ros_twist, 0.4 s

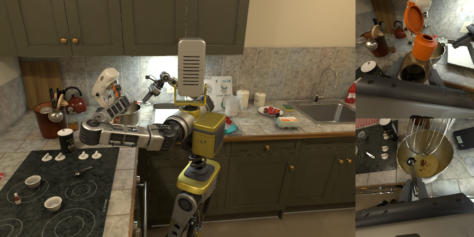R 488 -251 246, 51 44 -74, 65 -76 0, 15. L 480 31 317, 73 -58 -37, -68 -70 -23, 59. Base. Camera -436 1031 842, 42 -80 -42, -88 -47 1

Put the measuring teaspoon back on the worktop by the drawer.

right_twist: {linear: {x: -0.001, y: -0.002, z: -0.001}, angular: {x: 0.00, y: 0.00, z: 0.00}}
right_gripper: {position: 0.000}
left_twist: {linear: {x: 0.000, y: -0.003, z: 0.001}, angular: {x: -0.01, y: 0.03, z: -0.02}}
left_gripper: {position: 0.049}
cmd_vel: {linear: {x: 0.000, y: 0.000}, angular: {z: -0.511}}
